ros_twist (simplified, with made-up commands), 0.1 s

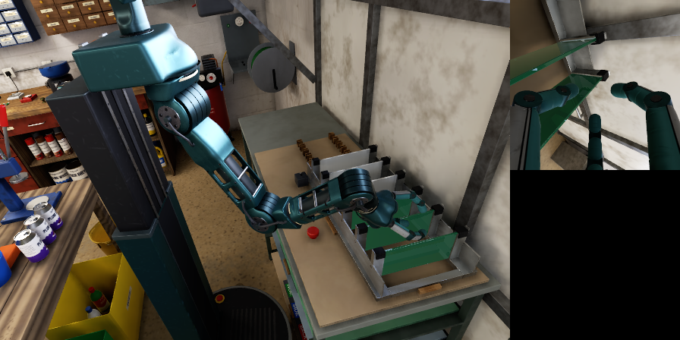R 619 -108 174, 85 4 -52, 45 -56 70, 51, tips 0 -34 152, 29 17 153, -29 17 152. Base. Camera 307 -666 766, -10 82 -57, 99 3 -14

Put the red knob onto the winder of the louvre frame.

twist: {linear: {x: -0.140, y: 0.022, z: -0.013}, angular: {x: 1.29, y: 0.34, z: -0.82}}
gripper: {position: 0.051}
thumb: {thumb_x: 0.000, thumb_y: 0.000, thumb_z: 0.000}
index: {index_x: 0.000, index_y: 0.000, index_z: 0.000}
middle: {middle_x: 0.000, middle_y: 0.000, middle_z: 0.000}
cmd_vel: {linear: {x: 0.000, y: 0.000}, angular: {z: 0.00}}
